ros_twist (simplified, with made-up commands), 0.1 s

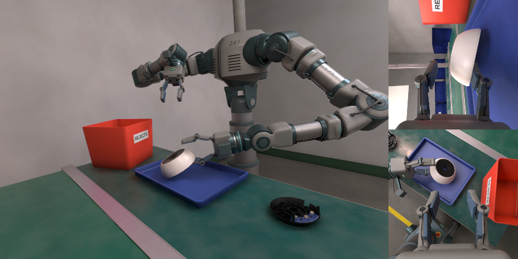R 401 23 240, 45 45 -77, 70 -71 0, 50. L 444 178 78, 77 -62 -15, -13 7 -99, 56. Camera 768 681 264, -56 -80 -19, -81 58 -6

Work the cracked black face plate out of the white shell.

right_twist: {linear: {x: 0.000, y: 0.000, z: 0.000}, angular: {x: 0.00, y: 0.00, z: 0.00}}
right_gripper: {position: 0.050}
left_twist: {linear: {x: -0.002, y: 0.001, z: -0.006}, angular: {x: 0.00, y: 0.00, z: 0.00}}
left_gripper: {position: 0.056}
